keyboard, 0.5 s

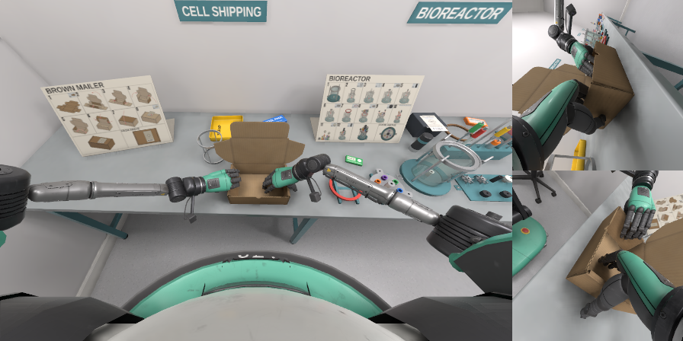R 100 621 330, 6 99 14, -100 6 0, 96, tips 15 -13 123, 21 106 124, 3 109 125, -12 107 122, -28 103 103. L -97 603 352, 29 77 57, -94 33 3, 18, tips 15 -32 123, 21 -64 125, 4 -64 127, -13 -65 121, -27 -85 109. Base. Head 0 54. Camera 640, 0 82 57, 100 0 0

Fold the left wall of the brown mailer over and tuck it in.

R> x5 middle 1 -3 0 L> a4 r3 l6 x16 thumb 1 -6 -3 index 0 3 -2 middle 0 3 -1 little 0 2 0
